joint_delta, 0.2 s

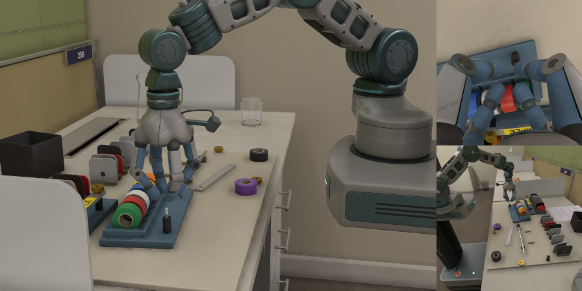R joints 81 -119 49 71 0 60 -1, 469 141 111, 1 1 -100, 77 63 1, 25, tips 0 -22 158, 22 0 157, 0 22 157, -22 0 157. Torso joints 574. Base. Camera 138 1038 480, 24 -93 -29, -97 -24 -1

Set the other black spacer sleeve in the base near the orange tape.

R528532470525499504416499t500500500i500500500m500500500r500500500 B500500500
